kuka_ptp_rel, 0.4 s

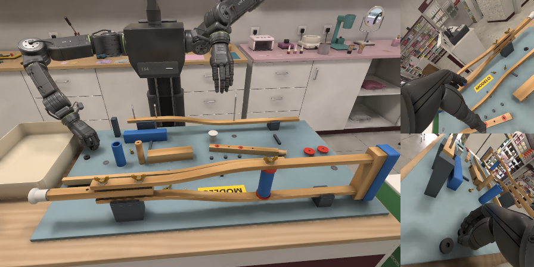R joints 98 68 -123 107 109 -31 -38, 470 -254 24, 0 0 -100, 50 87 0, 15, tips 13 23 105, 20 51 105, 5 51 105, -8 34 51, -17 33 46. L joints -29 136 37 109 97 -51 55, 536 226 291, 0 0 -100, -100 0 0, 81, tips 13 10 103, 18 -89 104, 3 -90 105, -11 -90 102, -24 -88 86. Torso joints 747. Base. Camera 1208 128 551, -83 5 -55, 7 100 -1

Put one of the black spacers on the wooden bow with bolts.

R: PTP_REL {A1 1.29, A2 0.66, A3 0.29, A4 0.90, A5 -0.40, A6 -1.28, A7 1.02}
R: GRIP(0.3)
R: SET_thumb({thumb_x 0.9, thumb_y 1.4, thumb_z -0.8})
R: SET_middle({middle_x 0.2, middle_y -0.9, middle_z -0.4})
R: SET_ring({ring_x 0.1, ring_y 0.8, ring_z -2.1})
R: SET_little({little_x -0.2, little_y 1.1, little_z -1.5})
L: PTP_REL {A1 0.06, A2 -0.03, A3 -0.01, A4 0.08, A5 -0.03, A6 -0.01, A7 0.04}
